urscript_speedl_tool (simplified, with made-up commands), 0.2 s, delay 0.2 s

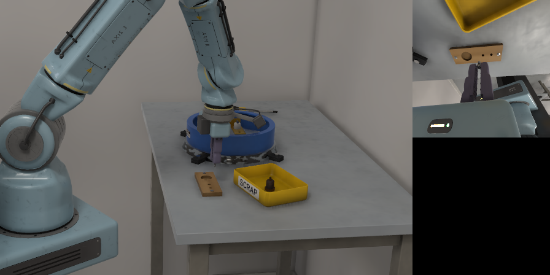R 40 534 1429, -1 100 0, 29 0 -96, 7. Camera 609, 1 32 95, 100 -3 0

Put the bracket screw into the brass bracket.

speedl(in_tool([0.125, -0.187, -0.036, 0.00, 0.00, -0.21]), a=5)
rq_move(255)
